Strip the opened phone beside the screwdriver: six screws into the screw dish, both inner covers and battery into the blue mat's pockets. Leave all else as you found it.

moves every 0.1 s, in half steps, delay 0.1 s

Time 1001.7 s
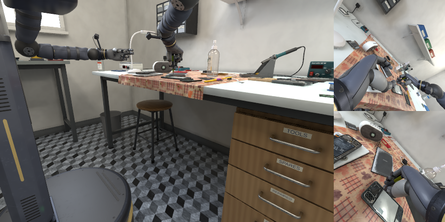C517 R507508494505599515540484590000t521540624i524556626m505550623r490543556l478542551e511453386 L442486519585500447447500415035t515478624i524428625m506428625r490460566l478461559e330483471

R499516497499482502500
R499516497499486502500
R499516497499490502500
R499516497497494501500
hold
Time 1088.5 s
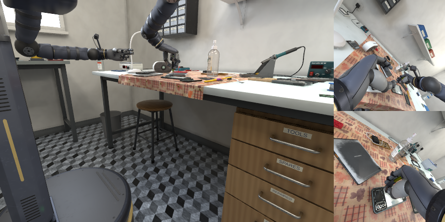C517 R506508495514599506595484526002t517538623i523557626m506554624r490543556l478542551e504440414 L441486519585500447447500415035t515478624i524428625m506428625r490460566l478461559e330483471

R502520497498470503500
R502520497498470503500e520490477
R500520496499470502500
R499520497499470502500
R499520497499472502500
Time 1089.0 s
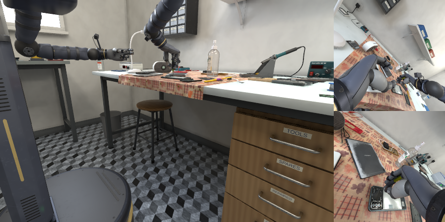C517 R507508494512599510585485550002t519539623i523558626m506553623r490543556l478542551e510437407 L441486519585500447447500415035t515478624i524428625m506428625r490460566l478461559e330483471

R500520496499484502500t497516494i498488496m500495498
hold
R499520497496498502500
hold
R501520498
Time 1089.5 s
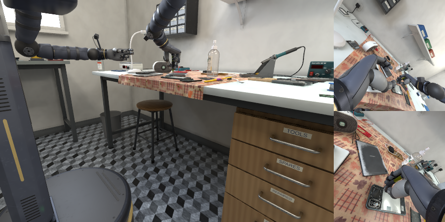C517 R506508494511599511578484561002t518539624i524557626m506554624r490543556l478542551e512435404 L441486519585500447447500415035t515478624i524428625m506428625r490460566l478461559e330483471

hold
Rt499514494i498490496
hold
Rt499514495m499495498
Rt499515495
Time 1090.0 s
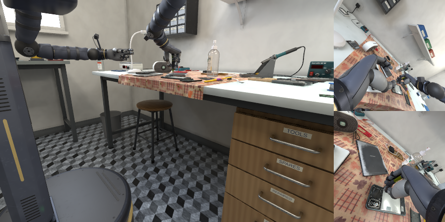C517 R507508494511599511578485561002t517538623i525556626m506554624r490543556l478542551e512435404 L441486519585500447447500415035t515478624i524428625m506428625r490460566l478461559e330483471

Rt499517493m499494497
Rt500517493i497490496m500493497
Rt500516494
hold
hold
